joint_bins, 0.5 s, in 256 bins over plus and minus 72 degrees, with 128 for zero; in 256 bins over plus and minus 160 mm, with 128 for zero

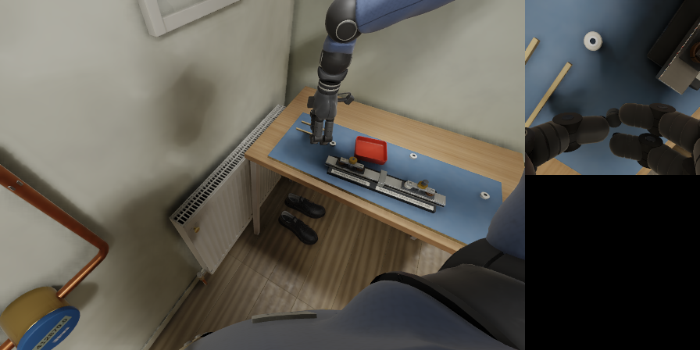R joints -46 134 33 121 -57 14 -13, 654 -348 80, -1 0 -100, -98 22 1, 4, tips 0 -15 159, 15 15 160, -15 8 159. Torso joints 536. Base. Camera 140 -13 607, 60 -17 -78, -26 -96 1

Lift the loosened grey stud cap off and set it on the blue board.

117 130 129 124 133 121 152 0 128 128 128 128 128 128 128 128 128 128 128 128 128
